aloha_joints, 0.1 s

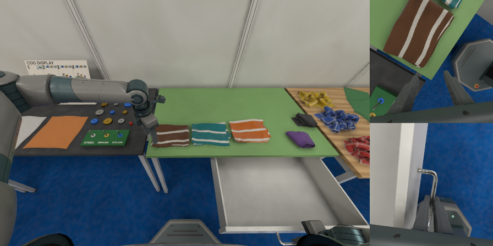R joints 18 90 -96 130 -162 41 -15, 139 -477 698, 0 0 -100, -100 -2 0, 10. L joints 90 39 -102 117 84 -79 29, 527 163 932, 0 0 -100, -76 -65 0, 60. Torso joints 749. Base. Head 0 48. Camera 135 0 1473, 67 0 -75, 0 -100 0
[1.574, 0.673, -1.781, 2.036, 1.473, -1.379, 0.515, 0.47, 0.318, 1.566, -1.680, 2.262, -2.827, 0.718, -0.255, 0.08, 0.749, 0.000, 0.000, 0.000, 0.001, 0.838]

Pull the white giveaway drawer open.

[1.575, 0.672, -1.781, 2.039, 1.473, -1.380, 0.517, 0.47, 0.299, 1.571, -1.698, 2.257, -2.848, 0.707, -0.233, 0.00, 0.749, 0.000, 0.000, 0.001, 0.001, 0.838]
